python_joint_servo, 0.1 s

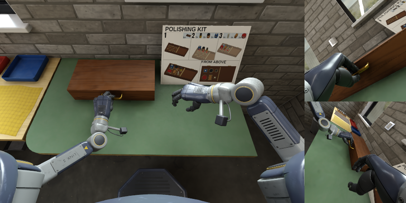R joints 79 47 -92 117 74 -64 -32, 390 -121 163, 9 17 -98, 44 87 20, 39, tips 15 20 124, 23 74 125, 6 74 125, -10 40 66, -22 39 60. L joints 90 39 -140 91 -89 -48 128, 495 200 62, 78 -2 -62, -62 -1 -78, 0, tips 15 -38 124, 24 -52 126, 6 -48 124, -10 -43 56, -22 -42 51. Torso joints 630. Base. Head 0 59. Camera 101 0 676, 52 0 -86, 0 -100 0
right.servo_j([1.377, 0.827, -1.613, 2.044, 1.297, -1.119, -0.560])
right.gripper.move(0.039)
right.move_thumb(0.015, 0.020, 0.124)
right.move_index(0.023, 0.074, 0.125)
right.move_middle(0.006, 0.074, 0.125)
right.move_ring(-0.010, 0.040, 0.066)
right.move_little(-0.022, 0.039, 0.060)
left.servo_j([1.579, 0.678, -2.438, 1.586, -1.547, -0.838, 2.235])
left.gripper.move(0.000)
left.move_thumb(0.015, -0.038, 0.124)
left.move_index(0.024, -0.052, 0.126)
left.move_middle(0.006, -0.048, 0.124)
left.move_ring(-0.010, -0.043, 0.056)
left.move_little(-0.022, -0.042, 0.051)
torso.move(0.630)
base.move(0.000, 0.000, 0.000)
head.move(-0.001, 1.025)

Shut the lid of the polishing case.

right.move_ring(-0.010, 0.041, 0.066)
left.servo_j([1.579, 0.679, -2.439, 1.587, -1.547, -0.838, 2.234])
left.gripper.move(0.001)
left.move_thumb(0.015, -0.036, 0.124)
left.move_index(0.024, -0.056, 0.127)
left.move_middle(0.006, -0.051, 0.124)
left.move_ring(-0.010, -0.043, 0.055)
left.move_little(-0.021, -0.042, 0.051)
